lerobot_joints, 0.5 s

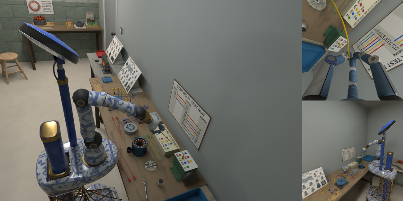R joints 10 -12 -7 126 23 28 -51, 488 -82 377, 66 1 -75, 71 30 63, 5, tips 0 -11 147, 8 5 146, -9 5 147. Torso joints 585. Base. Camera -32 -887 1302, 37 72 -59, 92 -38 11
{"j1.pos": 9.7, "j2.pos": -12.4, "j3.pos": -7.3, "j4.pos": 125.9, "j5.pos": 22.7, "j6.pos": 28.4, "j7.pos": -51.3, "grip.pos": 3, "thumb_x.pos": 0.0, "thumb_y.pos": -10.7, "thumb_z.pos": 147.3, "index_x.pos": 8.5, "index_y.pos": 5.3, "index_z.pos": 146.1, "middle_x.pos": -8.8, "middle_y.pos": 5.4, "middle_z.pos": 146.8, "t1.pos": 585.0, "forward.pos": 0.0, "left.pos": 0.0, "turn_left.pos": 0.0}

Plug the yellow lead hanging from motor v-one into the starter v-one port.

{"j1.pos": 11.5, "j2.pos": -8.8, "j3.pos": -11.5, "j4.pos": 122.2, "j5.pos": 12.0, "j6.pos": 46.4, "j7.pos": -63.5, "grip.pos": 3, "thumb_x.pos": 0.0, "thumb_y.pos": -8.7, "thumb_z.pos": 145.3, "index_x.pos": 8.8, "index_y.pos": 5.5, "index_z.pos": 146.2, "middle_x.pos": -9.0, "middle_y.pos": 5.5, "middle_z.pos": 146.9, "t1.pos": 585.0, "forward.pos": 0.0, "left.pos": 0.0, "turn_left.pos": 0.0}
